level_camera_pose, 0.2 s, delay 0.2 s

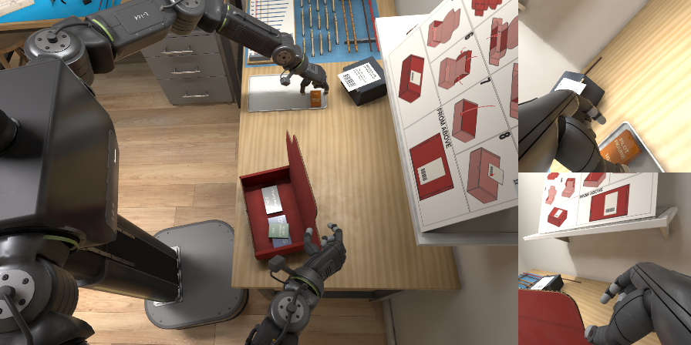R 60 671 183, -10 57 81, 98 -11 19, 19, tips 13 17 104, 13 61 105, 5 37 62, -8 34 56, -18 33 50. L 94 860 690, 0 100 0, -100 0 7, 37, tips 12 -5 104, 13 -73 105, 5 -36 62, -8 -34 56, -18 -33 50. Base. Camera 1723, -9 90 43, 99 10 0
R515668296490557581598489519019t500500500i500500500m500500500r500500500l500500500 L523715422500600500400500507037t500500500i500500500m500500500r500500500l500500500 B500500500

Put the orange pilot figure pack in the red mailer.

Rt500499500m500500499 L526721426500600500400500507037l500500499
